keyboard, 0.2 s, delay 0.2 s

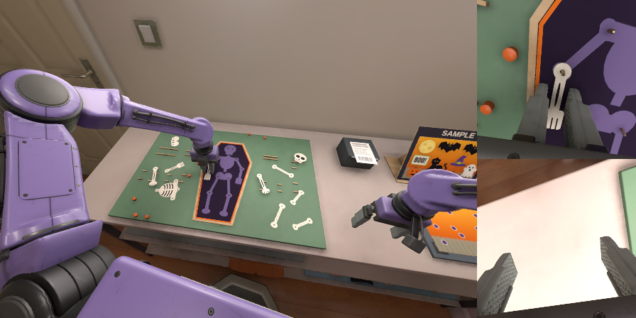R 390 511 172, 0 100 0, -96 0 28, 94. L -123 580 427, -1 100 0, 100 1 -7, 22. Base. Head 16 50. Camera 1410, 0 77 64, 100 0 0

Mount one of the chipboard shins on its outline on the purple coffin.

L> d14 r18 s4 q1
